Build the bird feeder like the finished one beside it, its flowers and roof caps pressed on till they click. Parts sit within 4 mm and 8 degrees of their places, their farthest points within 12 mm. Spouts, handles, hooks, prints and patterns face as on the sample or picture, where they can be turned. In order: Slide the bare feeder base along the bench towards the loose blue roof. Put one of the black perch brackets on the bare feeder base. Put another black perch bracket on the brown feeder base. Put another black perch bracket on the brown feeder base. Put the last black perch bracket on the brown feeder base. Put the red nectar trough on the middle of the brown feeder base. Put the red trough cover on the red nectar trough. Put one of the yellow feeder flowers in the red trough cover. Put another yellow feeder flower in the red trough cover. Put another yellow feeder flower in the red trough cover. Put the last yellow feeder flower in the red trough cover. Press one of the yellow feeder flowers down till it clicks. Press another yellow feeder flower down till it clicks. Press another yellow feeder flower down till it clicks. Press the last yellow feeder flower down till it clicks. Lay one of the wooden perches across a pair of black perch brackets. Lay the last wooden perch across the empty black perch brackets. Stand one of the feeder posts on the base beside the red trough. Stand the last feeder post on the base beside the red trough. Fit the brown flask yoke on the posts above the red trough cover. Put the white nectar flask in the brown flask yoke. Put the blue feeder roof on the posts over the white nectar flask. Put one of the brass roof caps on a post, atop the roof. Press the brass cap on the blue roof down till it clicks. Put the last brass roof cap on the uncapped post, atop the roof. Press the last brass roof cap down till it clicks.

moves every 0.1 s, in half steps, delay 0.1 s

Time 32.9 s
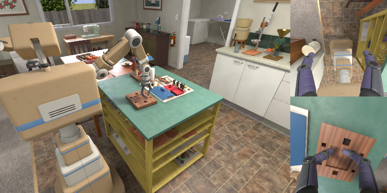C532 R501675530503600497432500427023t500478644i500517644e480557506 L303630517500600500581500559126t500575646i500426647e297556460

R545474484498462495500t500495501
R548474483498462495500
R548474483498462495500
R548476483496462494500
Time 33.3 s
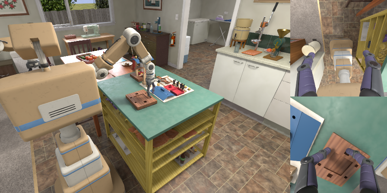C532 R511670528507600496454500411040t500471646i500527646e478555506 L303630517500600500581500559126t500575646i500426647e297556460

R548476483499462493500
R548476483499462493500
R548476483499462493500
R546476482499462493500
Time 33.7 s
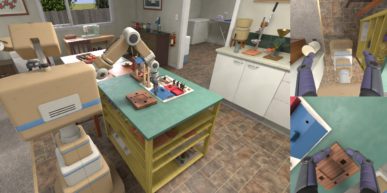C532 R522665525513599498481500402041t500471646i500528646e477554506 L303630517500600500581500559126t500575646i500426647e297556460

R549476482501462494500
R549476482501462494500
R549476482501460494500
R547478481501462494500
